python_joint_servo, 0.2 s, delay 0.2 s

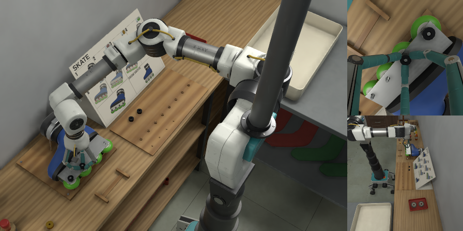R joints 89 0 -113 70 -83 68 -119, 498 149 92, 0 0 -100, 99 14 0, 16, tips 0 -14 199, 14 7 199, -12 7 199. Torso joints 445. Base. Camera -178 689 1487, 30 -52 -80, -84 -55 4
arm.servo_j([1.551, -0.003, -1.966, 1.216, -1.457, 1.191, -2.077])
arm.gripper.move(0.016)
arm.move_thumb(0.000, -0.014, 0.199)
arm.move_index(0.014, 0.007, 0.199)
arm.move_middle(-0.012, 0.007, 0.199)
torso.move(0.445)
base.move(0.000, 0.000, 0.000)

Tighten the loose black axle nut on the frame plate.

arm.servo_j([1.573, -0.015, -2.003, 1.212, -1.419, 1.166, -1.080])
arm.gripper.move(0.001)
arm.move_thumb(0.000, -0.004, 0.196)
arm.move_index(-0.001, 0.001, 0.194)
arm.move_middle(0.001, -0.002, 0.194)
